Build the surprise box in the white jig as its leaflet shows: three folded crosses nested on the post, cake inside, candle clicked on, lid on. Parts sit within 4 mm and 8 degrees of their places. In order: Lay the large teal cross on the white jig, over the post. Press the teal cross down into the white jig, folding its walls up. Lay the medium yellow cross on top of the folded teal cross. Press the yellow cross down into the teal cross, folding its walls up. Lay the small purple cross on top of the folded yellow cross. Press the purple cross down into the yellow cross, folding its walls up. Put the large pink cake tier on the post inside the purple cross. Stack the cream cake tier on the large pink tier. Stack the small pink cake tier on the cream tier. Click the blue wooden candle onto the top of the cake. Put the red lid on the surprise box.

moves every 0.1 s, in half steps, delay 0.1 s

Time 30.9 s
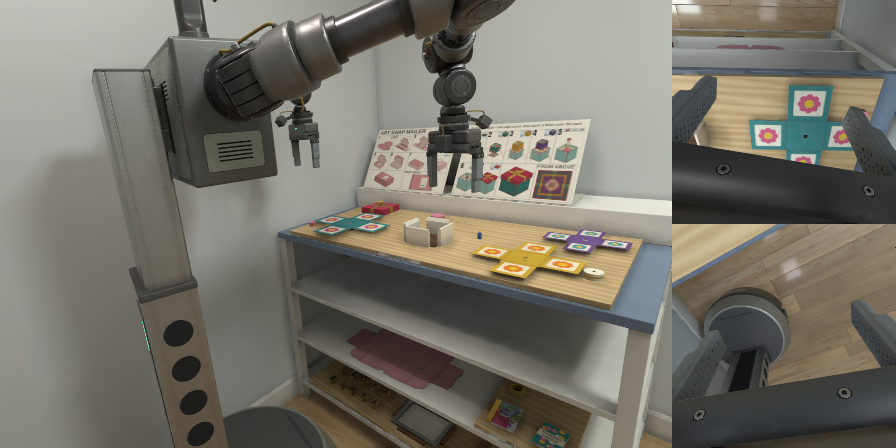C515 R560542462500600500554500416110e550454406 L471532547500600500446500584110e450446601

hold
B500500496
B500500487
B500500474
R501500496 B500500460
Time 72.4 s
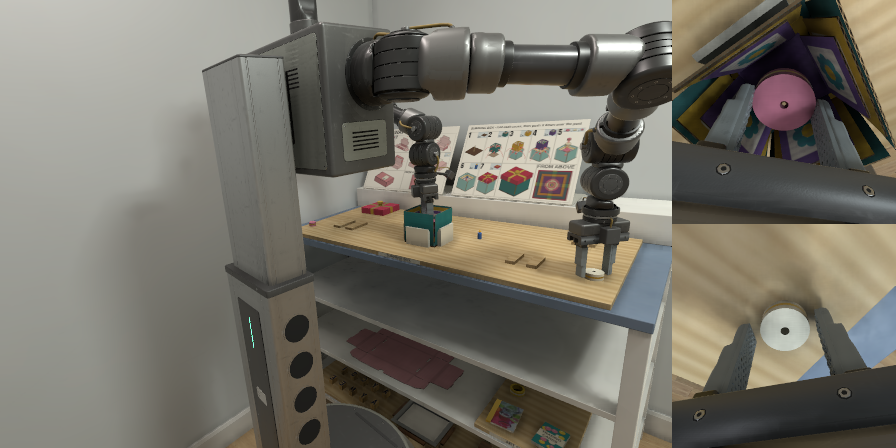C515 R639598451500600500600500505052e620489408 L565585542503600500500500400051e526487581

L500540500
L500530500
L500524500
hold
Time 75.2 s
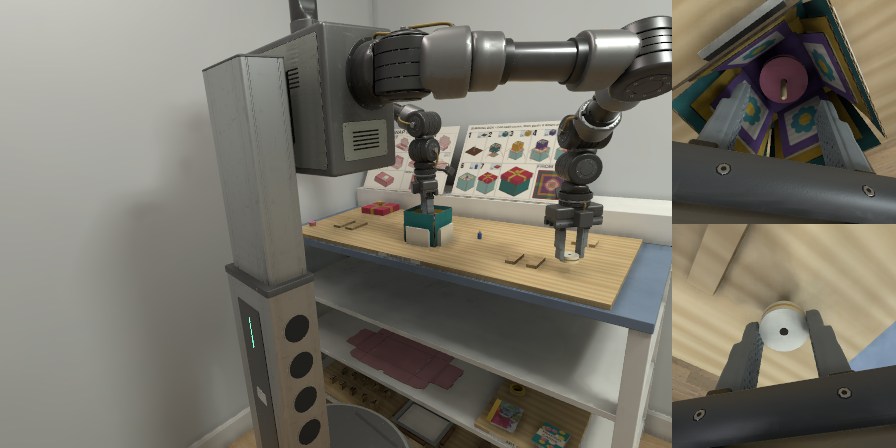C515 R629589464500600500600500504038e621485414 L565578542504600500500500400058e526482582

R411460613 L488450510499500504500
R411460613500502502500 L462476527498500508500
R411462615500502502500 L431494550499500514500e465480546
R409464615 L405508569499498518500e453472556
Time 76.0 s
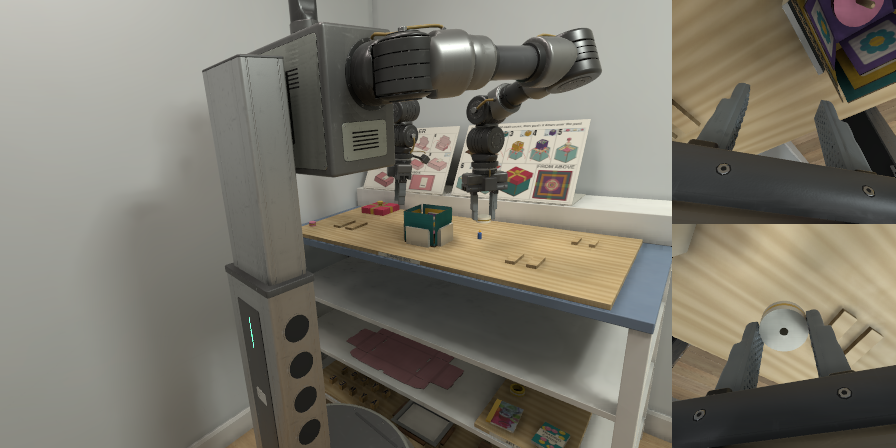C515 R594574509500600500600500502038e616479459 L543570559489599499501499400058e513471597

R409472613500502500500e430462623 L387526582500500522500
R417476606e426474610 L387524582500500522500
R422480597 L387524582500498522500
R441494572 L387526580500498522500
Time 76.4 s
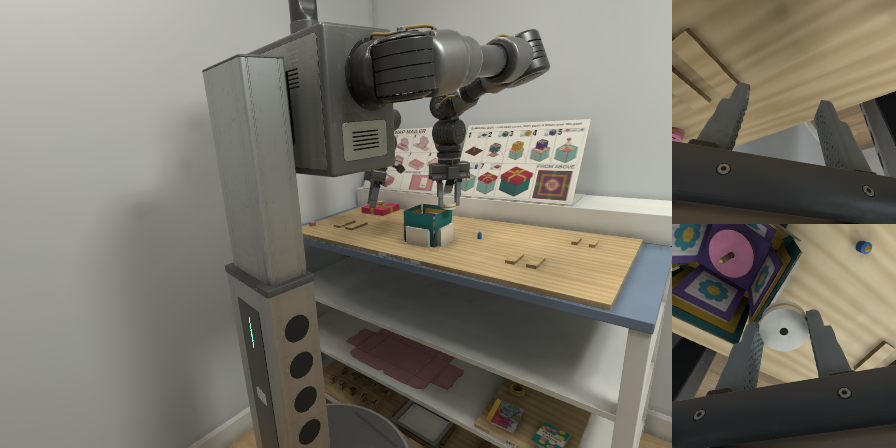C515 R576568531500600499600500500038e603474483 L520575575475597499502499400058e499473608

R463504546502502500500 L389528581500498520500
R483508523 L389526581500498520500
L391526579500498522500
L389526581500498522500e445514522
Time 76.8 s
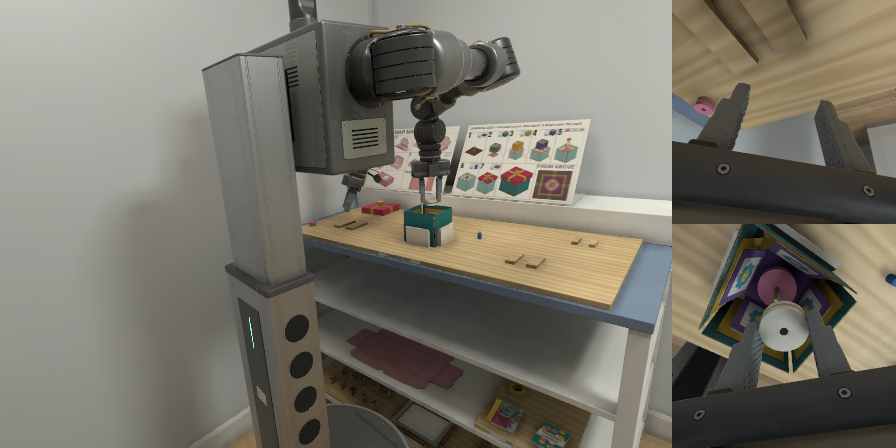C515 R568568542500600500600500499038e594475493 L498580592461592498503499400058e485477616

L387526582500500522500
L396522576501500518500
L410520566501500516500
L434516548502500513500
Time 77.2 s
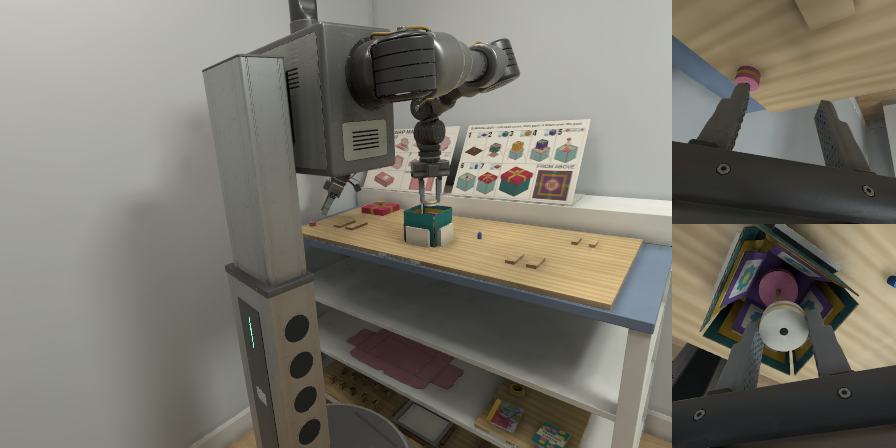C515 R568568542500600500600500499038e594475493 L476585607448586497504499400058e474480620

R500500500 L455510532502500511500
L477504516
L491500506
hold
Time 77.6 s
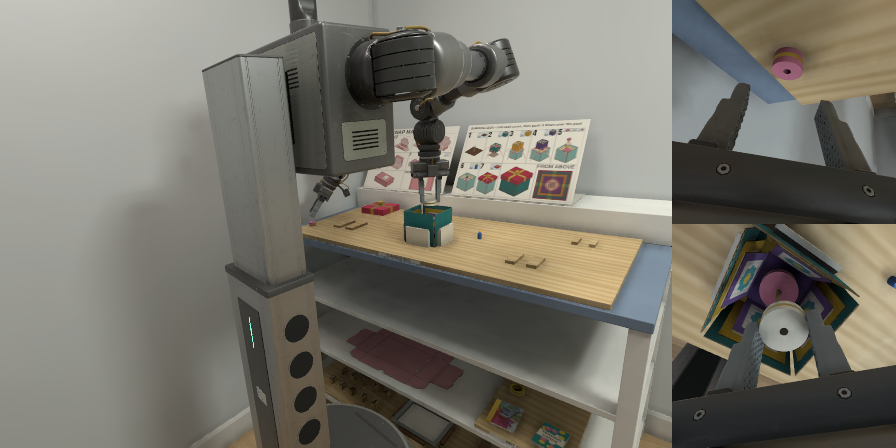C515 R568568542500600500600500499038e594475493 L466588615443582497505500400058e470483621

hold
hold
hold
L502500498
R502500498 L502500498
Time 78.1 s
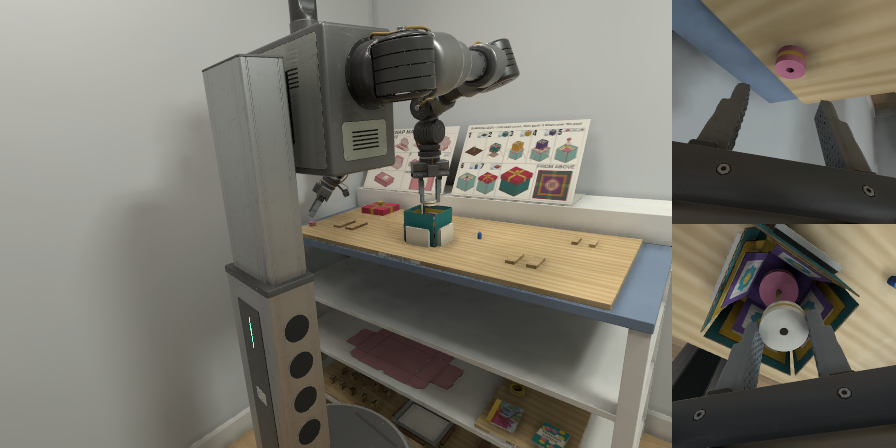C515 R567568542500600500600500499038e594475493 L466588615443582497505500400058e470483621

hold
R500500498
hold
hold
L500500500500500500484
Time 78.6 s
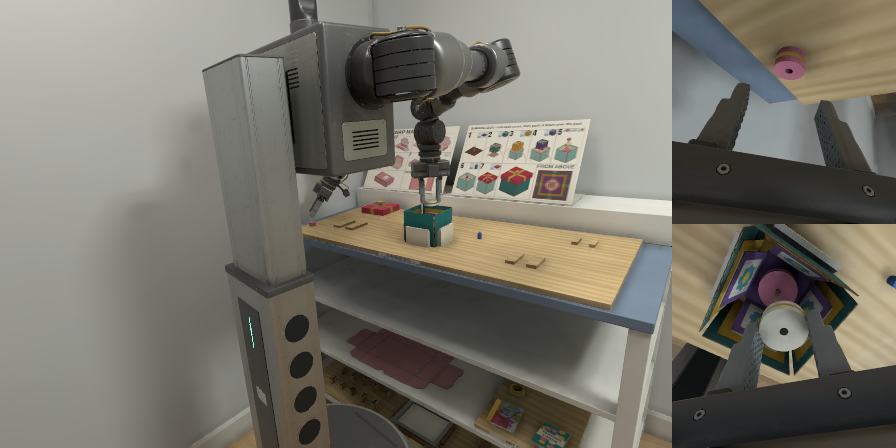C515 R568568542500600500600500499038e594475493 L466588615443582497505500400058e470483621

hold
hold
hold
hold
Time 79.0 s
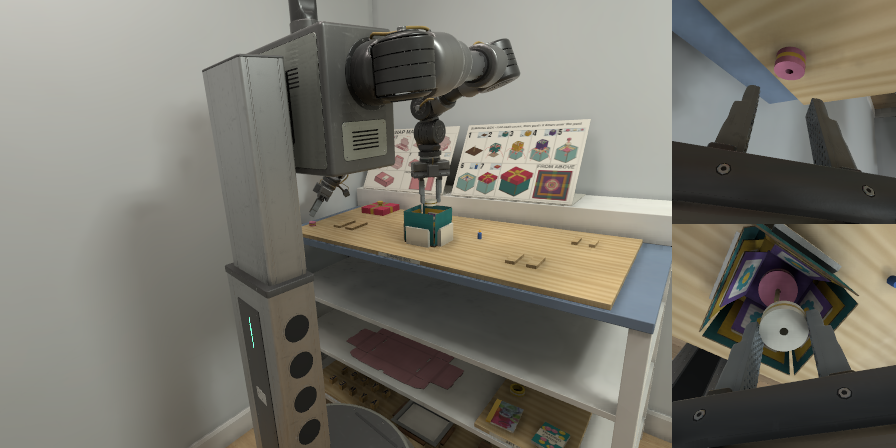C515 R568568542500600500600500499038e594475493 L466588615443582497505500400042e470483621

R496510499 L500506498
R488524498 L500518498
R486542497 L500530500
R492556500 L500538502
R496558499e490532510 L500536500
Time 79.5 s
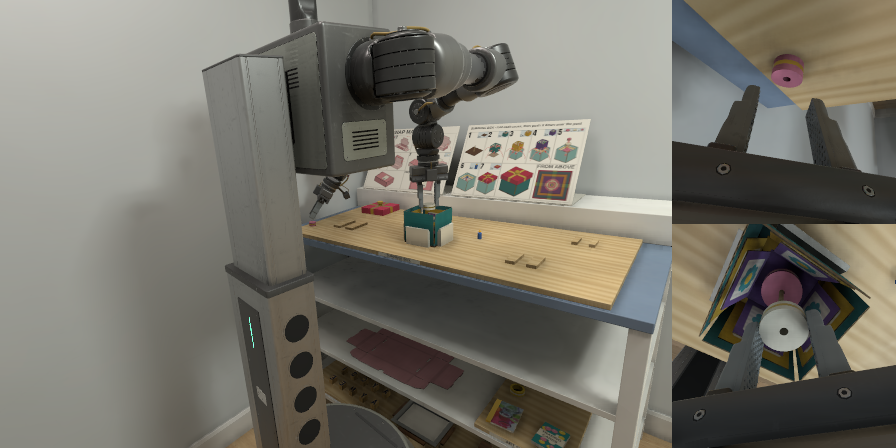C515 R566572542500600500600500499038e594479494 L466591615442582497505500400042e471485621

R498546500e493526505 L500528500
R500536500 L500516498
R500538498
R500540500
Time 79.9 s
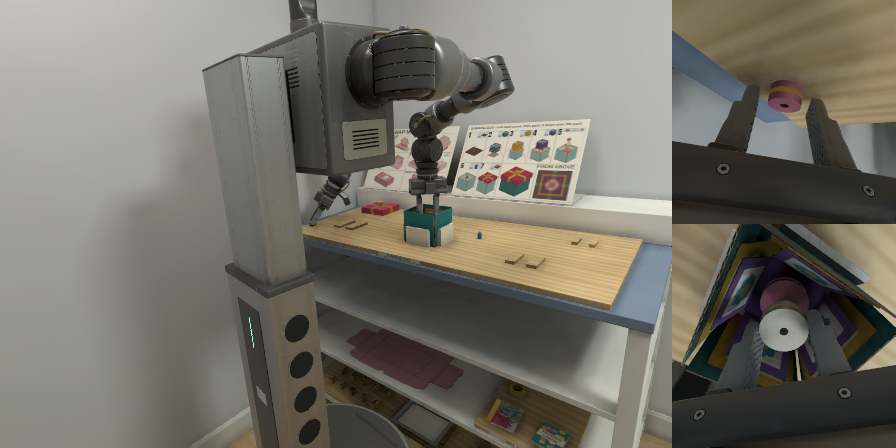C515 R566582542500600500600500499038e592485495 L466597615442582497505500400042e473490620

R500540500 L500500500
R500534500
R500526500
R500516498
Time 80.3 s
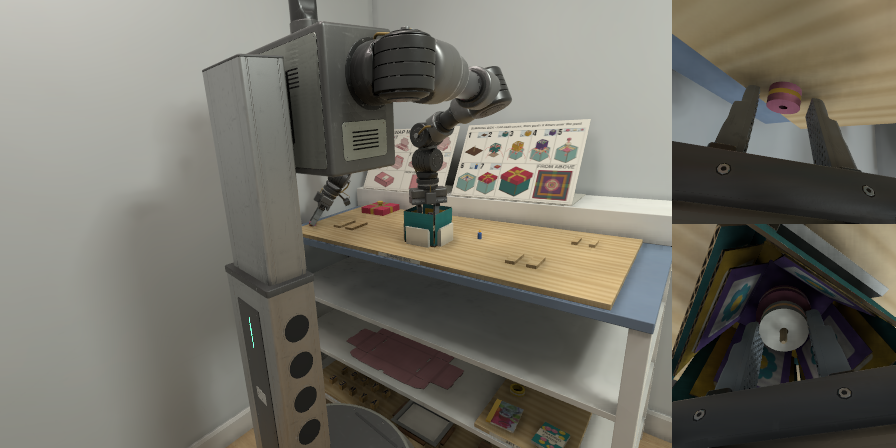C515 R566590542500600500600500499038e591491496 L466597615443582497505500400042e473490620

R500508498
hold
hold
R500500500500500500500
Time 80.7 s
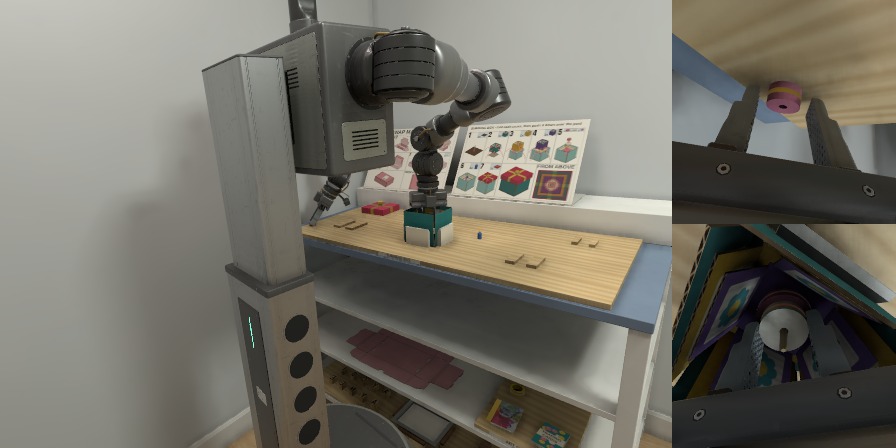C515 R566592542500600500600500499038e591492495 L466597615443582497505500400042e473490620

hold
hold
hold
R500500500500500500510 L500500500500500500474
R500500500500500500507
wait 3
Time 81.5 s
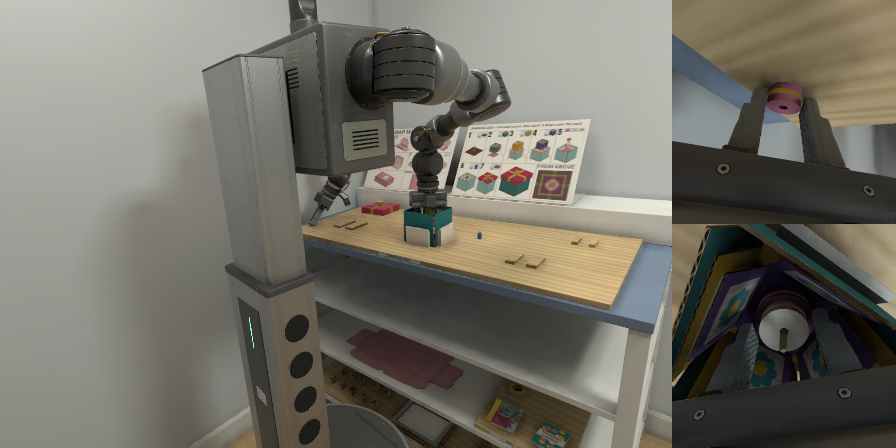C515 R566592542500600500600500499046e591492495 L466597615443582497505500400027e473490620

hold
L502500498
R500486498 L509500485499500494500
R500468498 L520502469501500486500
R500436498 L529502455500500478500e464500509
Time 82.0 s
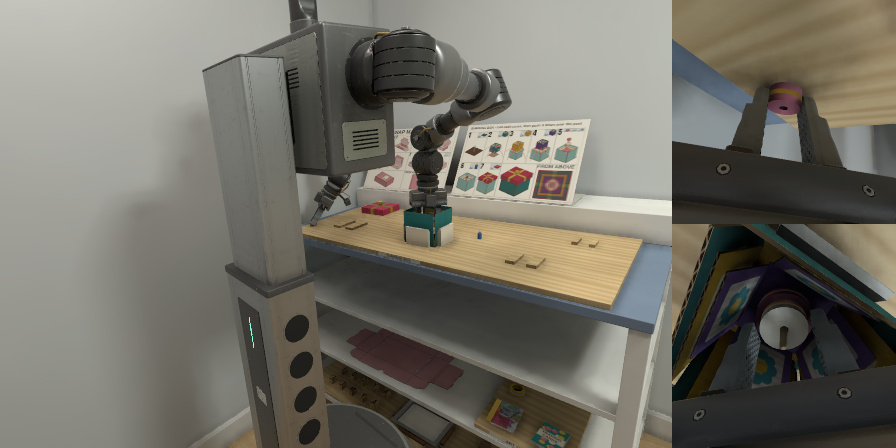C515 R566590542500600500600500499045e591491495 L467597613445583497505500400026e473490620

R498412500 L535502444501500474500e460508509
R500410500 L538502438501500472500
R500424498498500500500 L538502438501498472500
R517446487498498500500e513452486 L540502438501498472500e469512504
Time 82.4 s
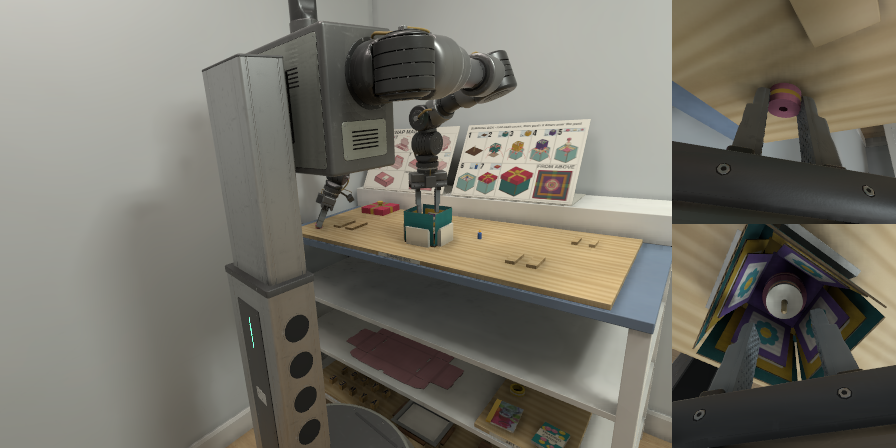C515 R565575542500600501600500499045e593481494 L474597603460591499504500400026e466490621

R538460471e524444472 L540502438501500472500e469522502
R565472447500498500500e545450445 L540502438499500471500e475518501
R587478427500496500500e562466422 L541502437499500471500
R599486417e566478409 L541502437499498471500
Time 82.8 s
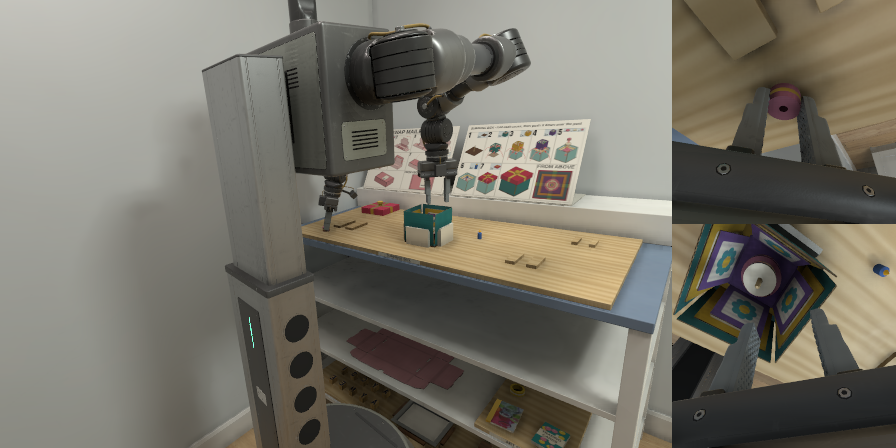C515 R574567535500600500600500501045e598471489 L482598591478598499505500400026e461492622

R599490417500496502500e561484406 L541502437501500472500
R587494427500496502500e549486414 L540502438501500474500
R572494441500496500500 L538500440502500478500
R551496457 L538502440501500486500
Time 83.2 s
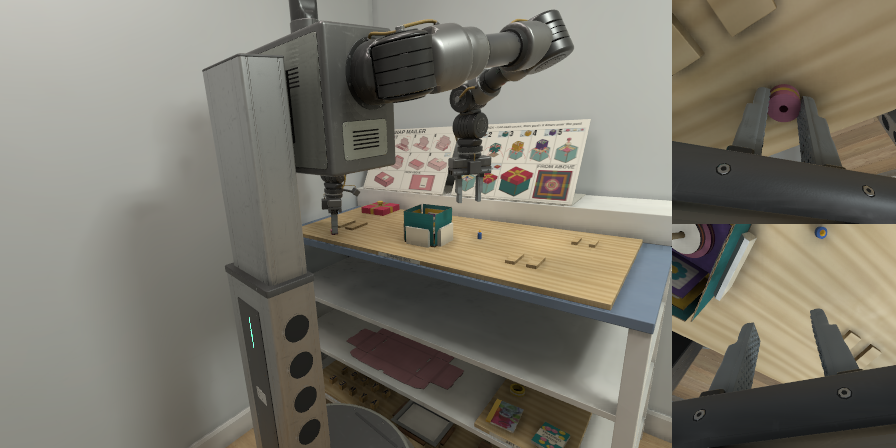C515 R592565520500600500600500504045e610468470 L490598579496600500505500400025e461495621

R534498472 L535500444
R517500487 L533488455
L529470467
L546448472
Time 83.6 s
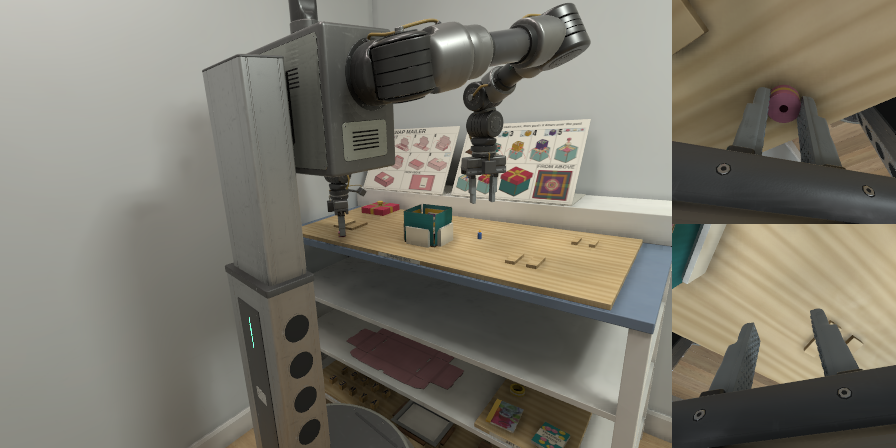C515 R599565515500600500600500504045e614467463 L496596568500600500505500400025e472499618

R498498500 L571432469500502500500
L599426464e611426462
L614430459500504502500e613418452
L620436456e604426445
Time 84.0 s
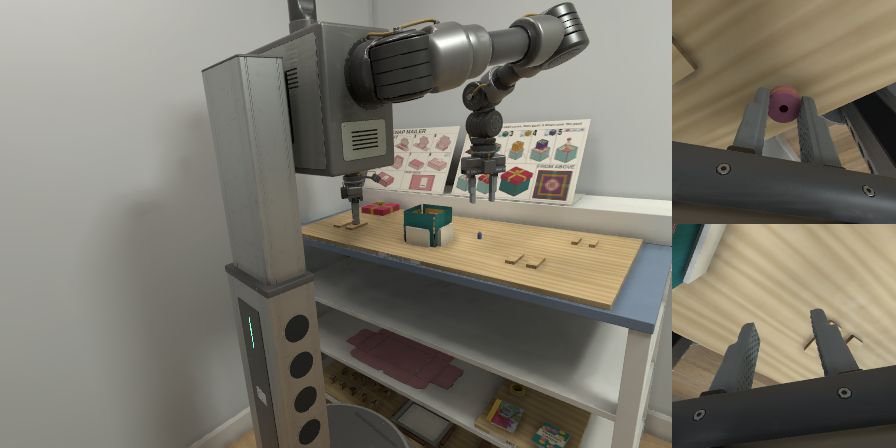C515 R598564515500600500600500504045e614467463 L511583562500600500504500400025e489489614

L622440456
L622444456500502500500
L622448456
L625452453500504498500
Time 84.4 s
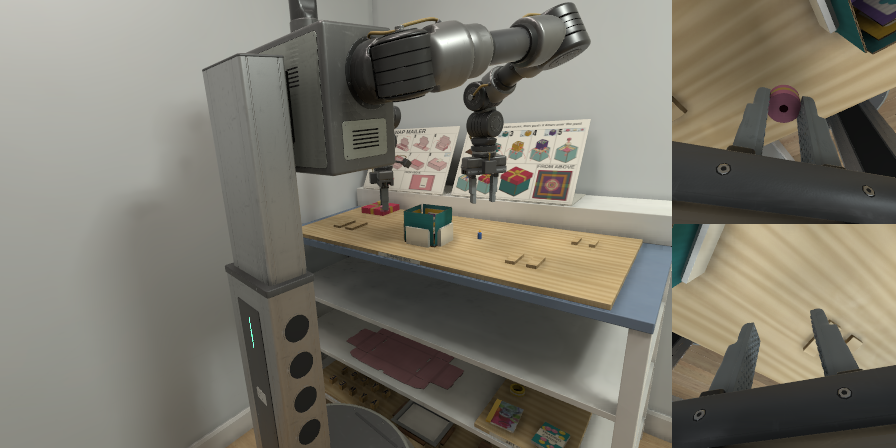C515 R599564515500600500600500504045e614467463 L535572553499600500502500400025e508477602

L627458453
L616476457
L599494464500502500500
L565512478
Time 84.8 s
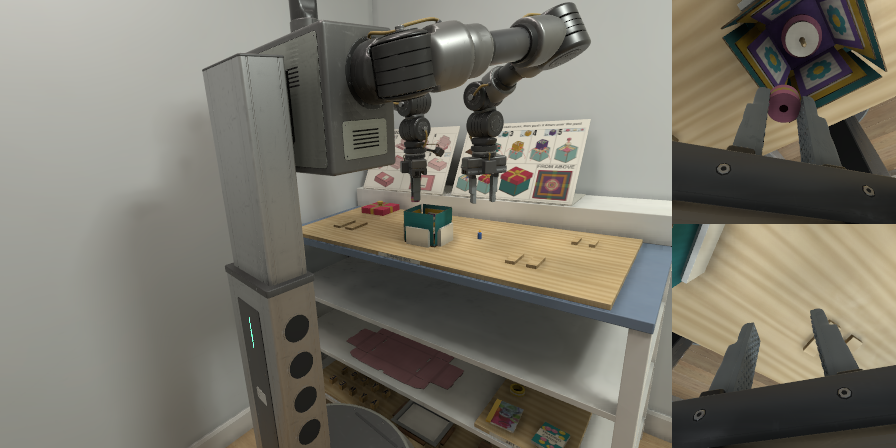C515 R599565514500600500600500504045e614467463 L559565544499600500501500400025e521471588

L535522488500502498500
L511520498
hold
hold
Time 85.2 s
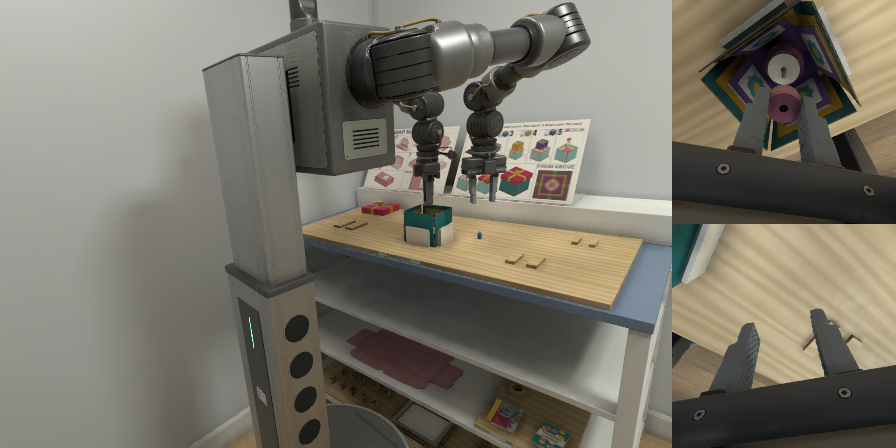C515 R599564515500600500600500504045e614467463 L566568542500600500500500400025e527474581

hold
hold
hold
hold
L498500502
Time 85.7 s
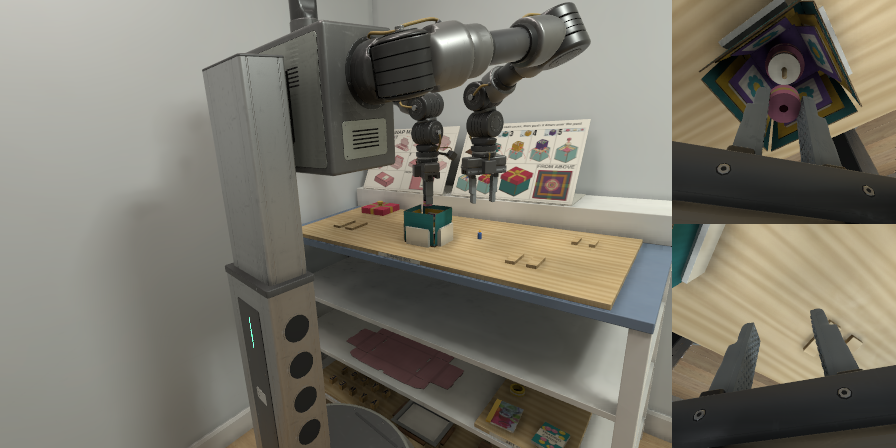C515 R599564515500600500600500504045e614467463 L566568542500600500500500400025e527474581

hold
hold
hold
L498516498
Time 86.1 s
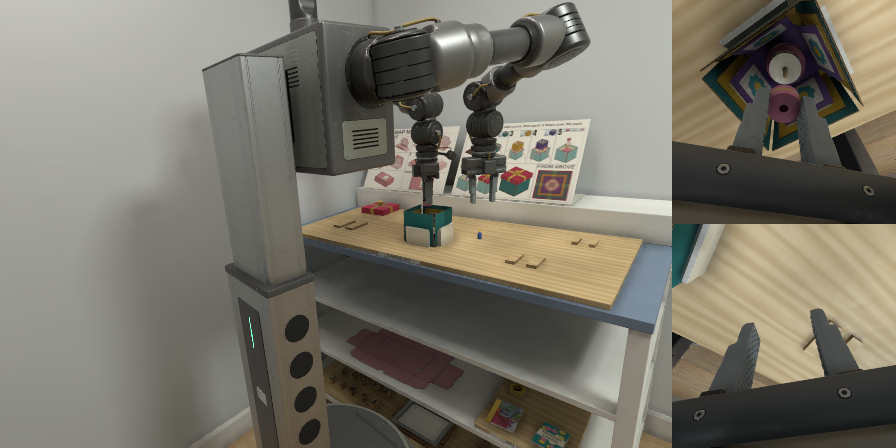C515 R599564515500600500600500504045e614467463 L566568542500600500500500400025e526474581

L500534498e505516493
L500552498
L500558500
L500552500
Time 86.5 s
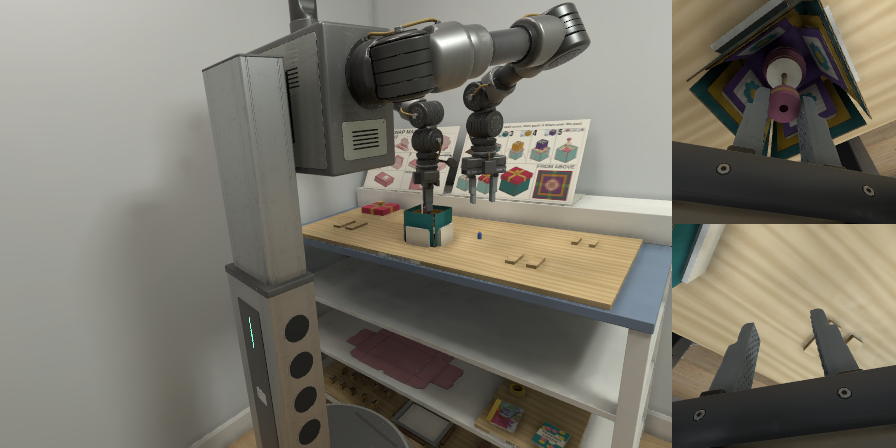C515 R599565515500600500600500504045e614467463 L566576542500600500500500400025e527477580

L498540500
L500532500
L500532498
L500530500
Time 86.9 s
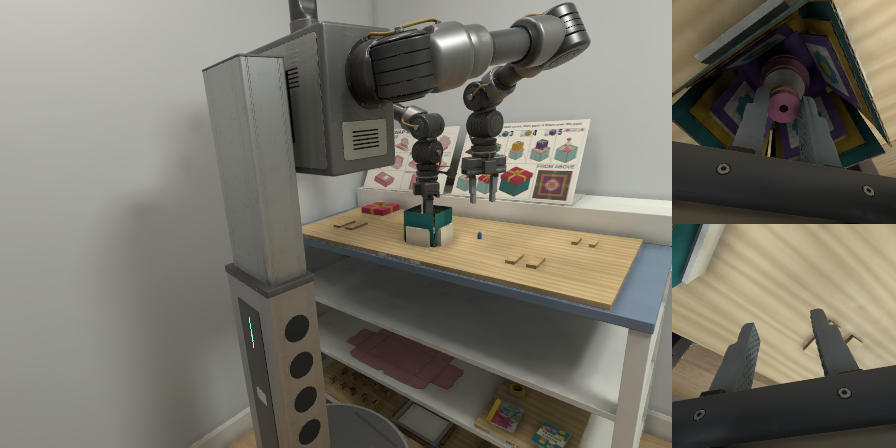C515 R599564515500600500600500504045e614467463 L566584542500600500500500400025e528484579

L500524500
hold
hold
hold
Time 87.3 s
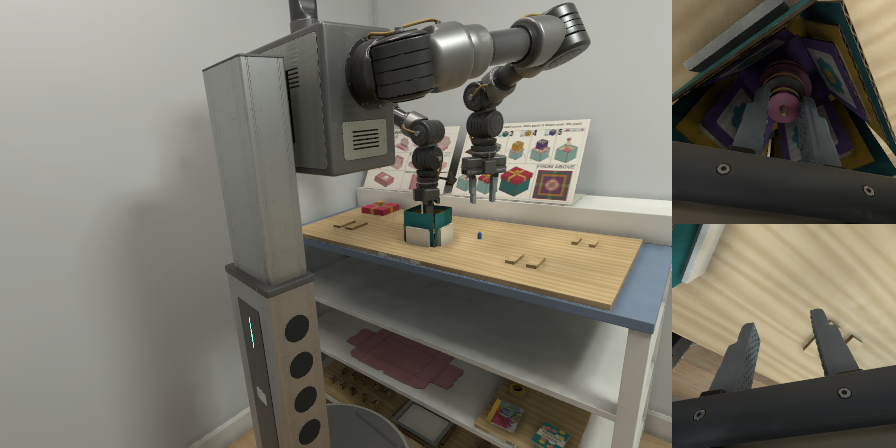C515 R599564515500600500600500504045e614467463 L566588542500600500500500400025e528487578

hold
R500500500500498500488 L498500500500500500519
hold
hold
hold
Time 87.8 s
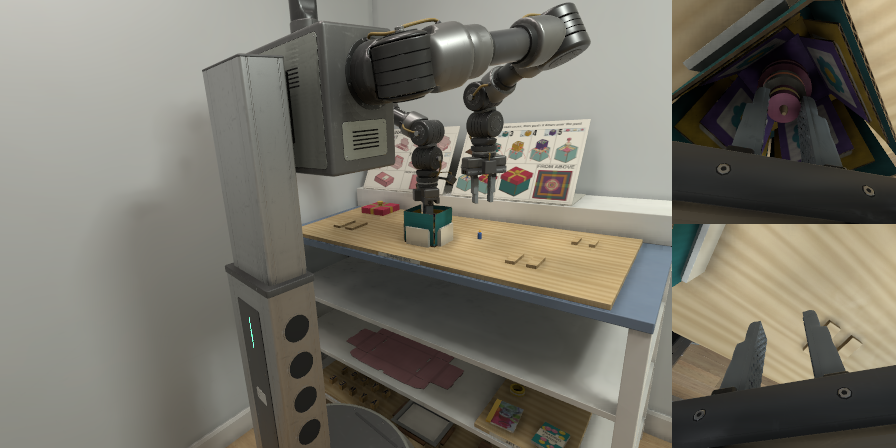C515 R599565515500600500600500505033e614467463 L566588542500600500500500400033e528487578

L500500500
hold
L500490500
L500470500
L500444500
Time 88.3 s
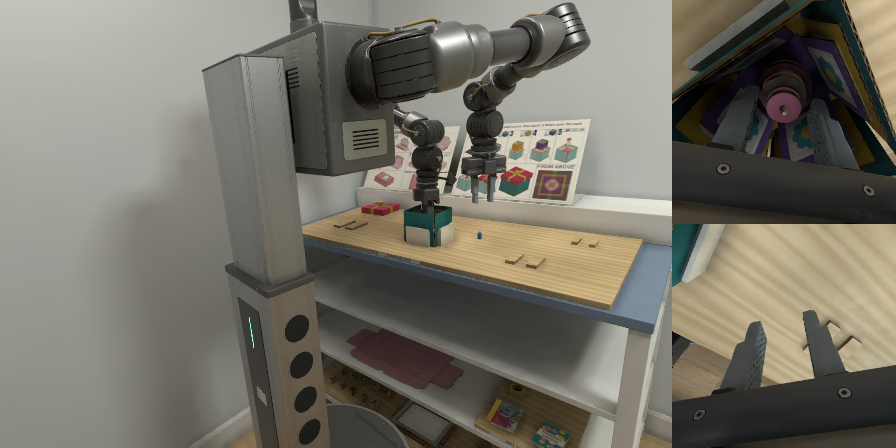C515 R599565515500600500600500505033e614467463 L566587542500600500500500400044e528487578

L500416500
R501506506 L500410502
R505518517 L499426504
R513538539 L493454525500498500500
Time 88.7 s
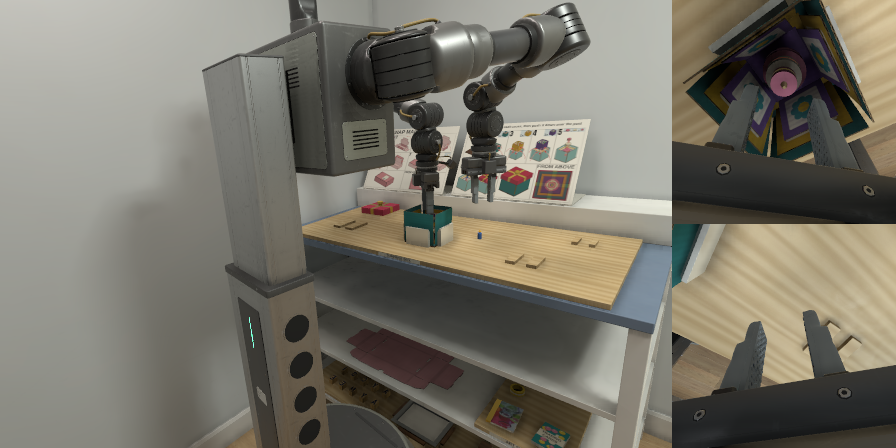C515 R599565515500600500600500505033e614467463 L566573542500600500500500400044e527477581

R522562565 L486478564500494498500
R527574581 L476494603500492498500
R526574578 L471506631500490498500
R520558565 L467512640501488496500e426498577
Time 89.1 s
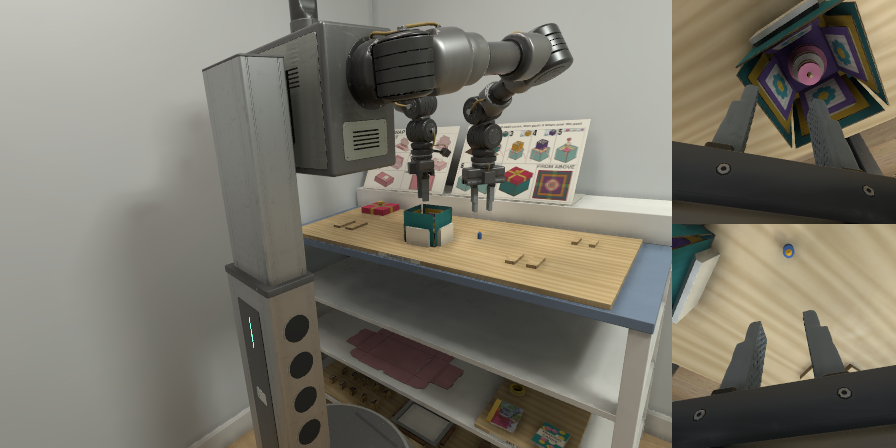C515 R603575525499600500600501505033e610476473 L563567553501600501503501400044e521472589

R514540543 L465516642501488496500e423500573
R508522524 L465516640501488494500
L467518638501488494500
L467520642501488496500
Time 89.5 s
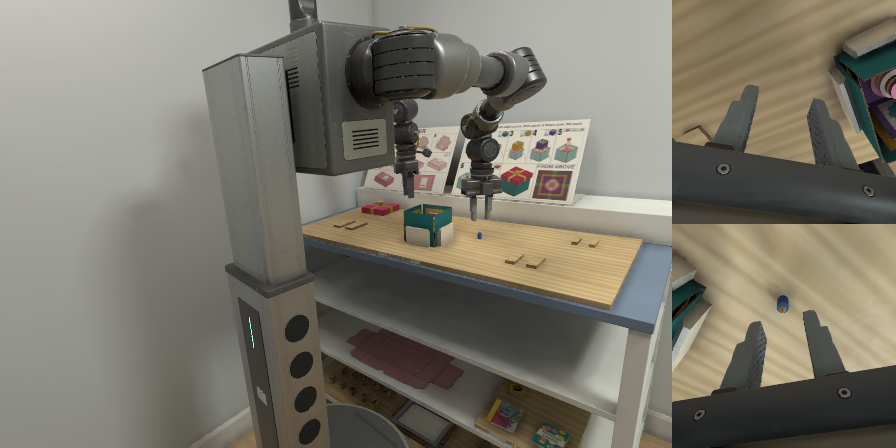C515 R606584535500600500600500505033e604483482 L557570580504600501511500401044e506473604

L467522642501488496500
R502500500 L466522644501488494500
L465522642503488494500
L467520642503488494500
